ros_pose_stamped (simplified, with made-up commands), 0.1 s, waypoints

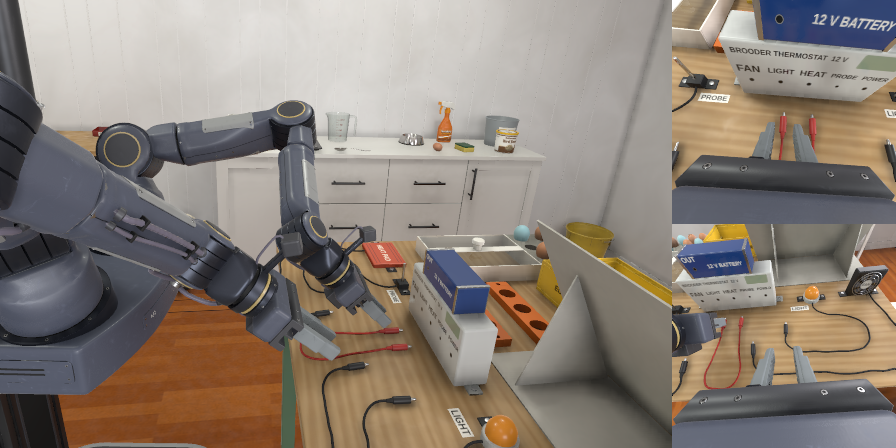R 459 -199 118, 76 10 -64, 14 -99 0, 26. L 567 -6 44, 68 9 -72, 13 -99 0, 26. Base. Camera 429 -759 524, 5 93 -37, 100 -3 6
right_pose: {position: {x: 0.4592, y: -0.1992, z: 0.1182}, orientation: {x: -0.904, y: -0.065, z: -0.421, w: 0.027}}
right_gripper: {position: 0.0263}
left_pose: {position: {x: 0.5667, y: -0.0062, z: 0.0435}, orientation: {x: -0.926, y: -0.061, z: -0.371, w: 0.026}}
left_gripper: {position: 0.0256}
base: {forward: 0.0000, left: 0.0000, turn_left: 0.000}

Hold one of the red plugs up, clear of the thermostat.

right_pose: {position: {x: 0.4590, y: -0.1992, z: 0.1183}, orientation: {x: -0.904, y: -0.065, z: -0.421, w: 0.028}}
left_pose: {position: {x: 0.5812, y: -0.0046, z: 0.0222}, orientation: {x: -0.925, y: -0.054, z: -0.375, w: 0.020}}
base: {forward: 0.0001, left: -0.0002, turn_left: 0.000}
